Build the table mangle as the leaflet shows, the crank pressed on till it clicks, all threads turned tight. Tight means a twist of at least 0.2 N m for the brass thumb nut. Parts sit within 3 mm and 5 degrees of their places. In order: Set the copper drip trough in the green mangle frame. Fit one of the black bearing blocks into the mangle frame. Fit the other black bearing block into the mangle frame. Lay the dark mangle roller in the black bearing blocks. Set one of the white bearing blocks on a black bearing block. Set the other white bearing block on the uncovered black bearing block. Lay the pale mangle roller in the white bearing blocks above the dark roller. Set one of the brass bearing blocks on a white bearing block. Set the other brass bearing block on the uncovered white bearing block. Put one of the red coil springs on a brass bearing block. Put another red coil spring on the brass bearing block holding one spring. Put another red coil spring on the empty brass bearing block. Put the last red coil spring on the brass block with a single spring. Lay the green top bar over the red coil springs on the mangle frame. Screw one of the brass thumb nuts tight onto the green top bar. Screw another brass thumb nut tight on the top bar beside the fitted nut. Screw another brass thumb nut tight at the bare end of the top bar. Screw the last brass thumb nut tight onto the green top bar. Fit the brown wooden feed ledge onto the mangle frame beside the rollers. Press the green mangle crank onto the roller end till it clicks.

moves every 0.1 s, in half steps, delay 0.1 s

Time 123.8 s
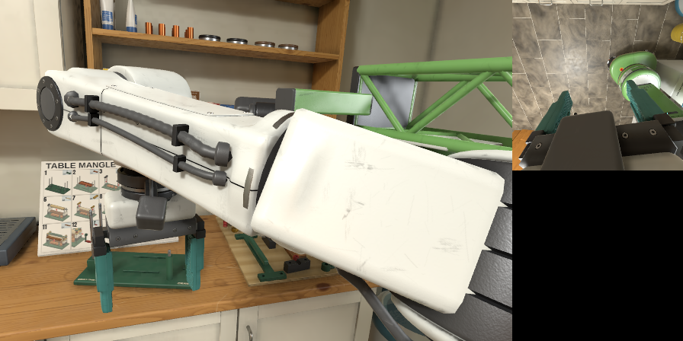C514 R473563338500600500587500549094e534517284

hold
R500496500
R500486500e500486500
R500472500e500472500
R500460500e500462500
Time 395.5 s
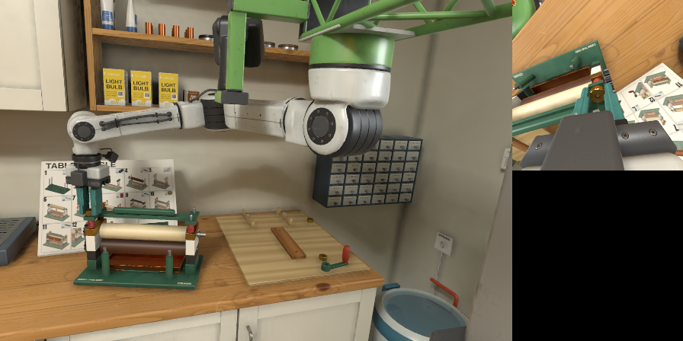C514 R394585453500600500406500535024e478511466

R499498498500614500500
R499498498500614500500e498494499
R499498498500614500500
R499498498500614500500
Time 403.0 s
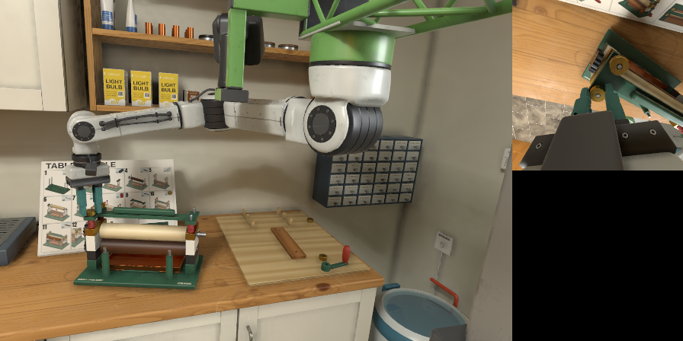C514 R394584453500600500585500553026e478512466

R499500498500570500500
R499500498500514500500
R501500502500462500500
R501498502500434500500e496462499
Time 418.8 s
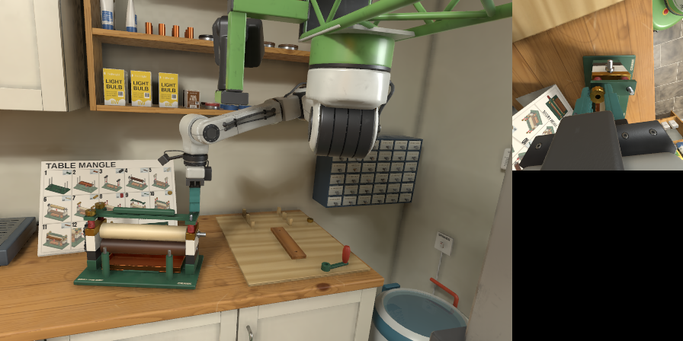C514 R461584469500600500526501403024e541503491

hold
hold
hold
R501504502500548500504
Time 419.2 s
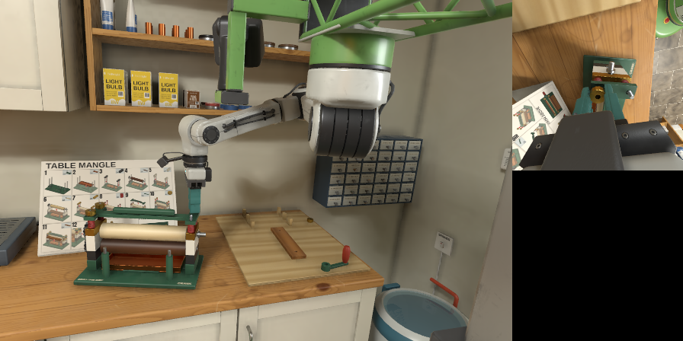C514 R461584469500600501529501404024e541503491

R501504502500594500500e502510501
R500504500501614502500
R500504500501616502500
R500504500501616502500e504512501
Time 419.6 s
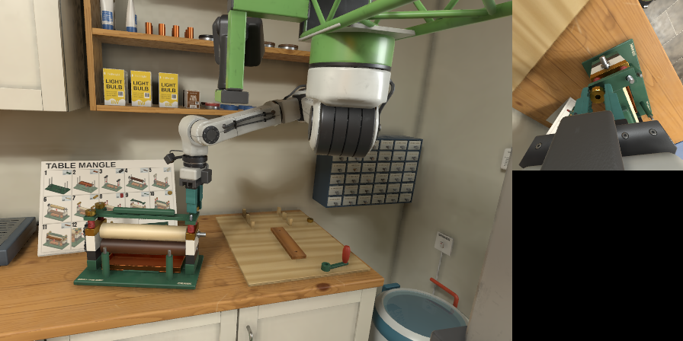C514 R461584469500600501457500410024e542506491

R500502500500616500500
R500502500500616500500
R500502500501616502500e504516501
R500502500501618502500
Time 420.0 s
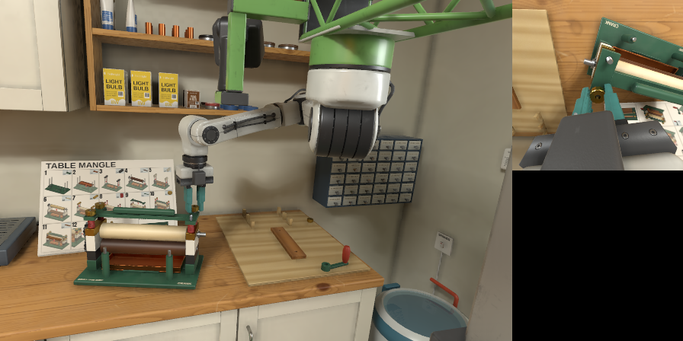C514 R461584469500600501408500461024e542508491

R500502500501618502500e504514501
R500502500499616502500
R500502500499616502500e507512502
R500502500501616502500
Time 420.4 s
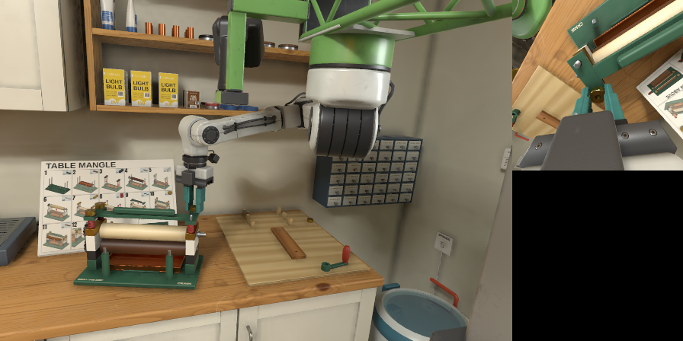C514 R461584469500600500414500551024e543511491

R500502500500616500500
R500502500501616502500e502518499
R500502500501616502500
R500502500501616502500e502514499
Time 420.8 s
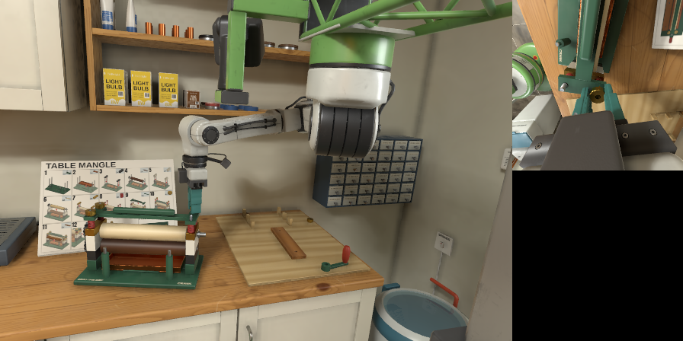C514 R461584469500600501480499598024e543514491

R500502500501616502500
R500502500501616502500
R500502500501616502500e504518499
R500502500501616502500
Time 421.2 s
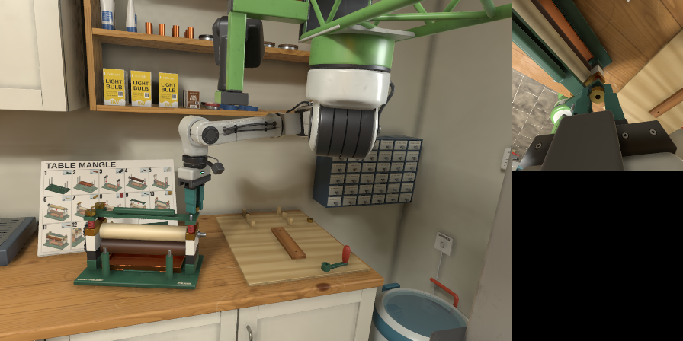C514 R461584469500600501560499580024e544518491

R500502500501616502500
R500502500499616502500e503524497
R500502500499616502500
R501502502501616502500e501516498
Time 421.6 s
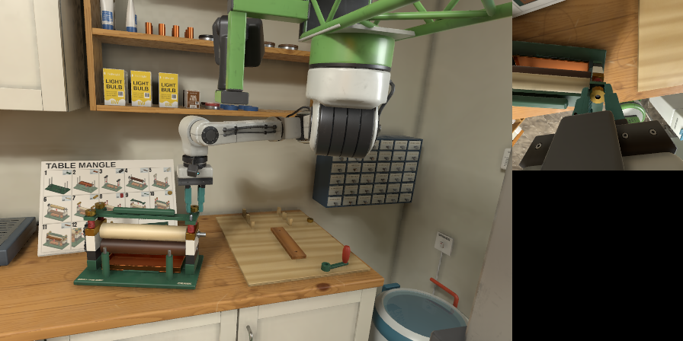C514 R461585468500600501600500510024e544522491

R501502502501614502510
R500502500501598502507
R500502500501572502500
R500500500500516500500e500500500
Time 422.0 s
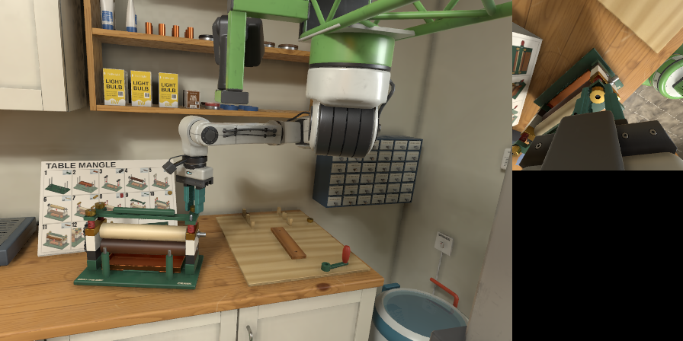C514 R461585469500600501583500444033e544526490

R500498500500460500500
R500498500500418500500
R500500500500398500500e499480502
R500500500500388500500
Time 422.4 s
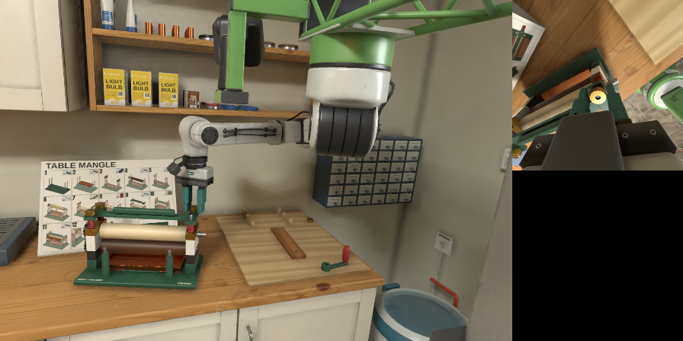C514 R461585469500600501600500490031e544523490

R500498500500386500500
R500498500500386500500e499476502
R502500499499386498500
R502500499499386498500
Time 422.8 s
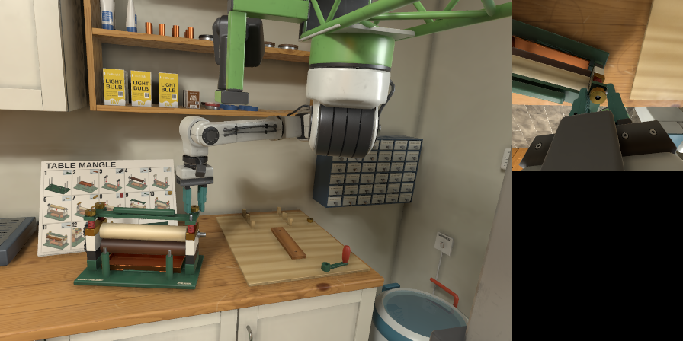C514 R461585469500600500574500568031e544518491

R500500500500386500500e498484501
R500498500500386500500
R500498500500386500500
R500500500500386500500e496480501
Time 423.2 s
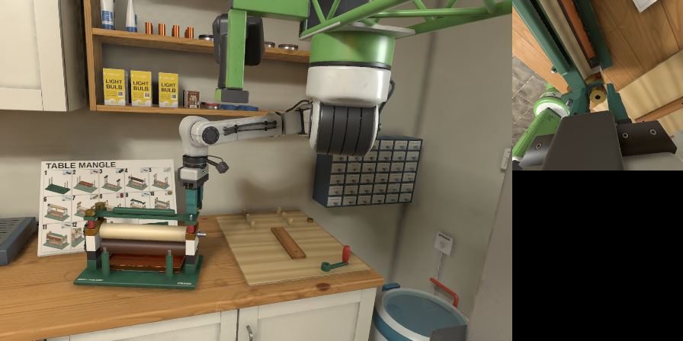C514 R461585469500600500499500600031e544515491

R500500500502386499500
R500498500502386499500
R500498500500386500500e498484501
R500500500499386498500
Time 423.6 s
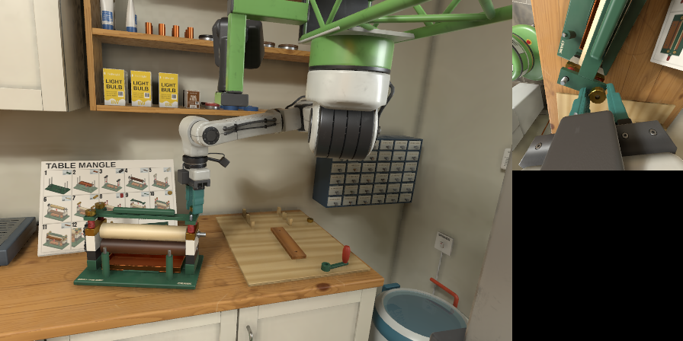C514 R461585469500600500425499566031e543512491

R500500500500386500500
R499500498500386500500e496486499
R500498500500386500500
R499498498500386500500
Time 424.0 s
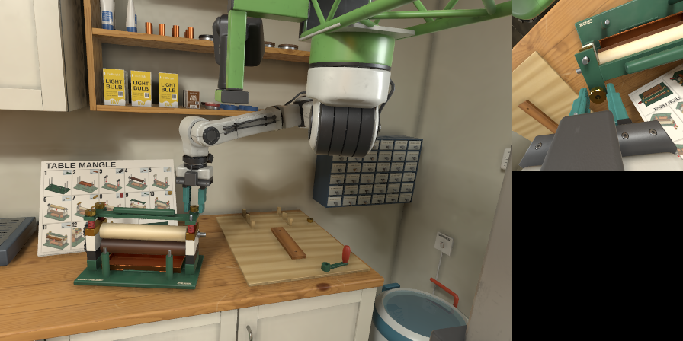C514 R461585469500600500401500489031e543509491

R502500499500386500500e498486499
R502500499502386499500
R500500500502386499500e496486499
R500498500500386500500
